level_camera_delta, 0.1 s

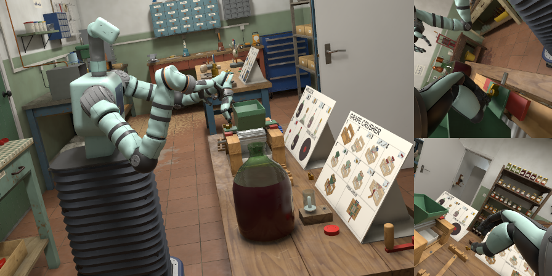R -16 288 1478, 29 86 42, 92 -38 13, 25, tips 13 20 104, 20 58 105, 5 59 105. L 37 468 1828, 24 97 -7, 29 0 96, 0, tips 18 -37 68, 15 -37 104, 5 -37 62. Base. Camera 1409, -4 27 96, 99 15 0

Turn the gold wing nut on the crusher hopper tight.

R500500499500500500499t500499500 L500501496t500500500i498490502m500500500 B500500500
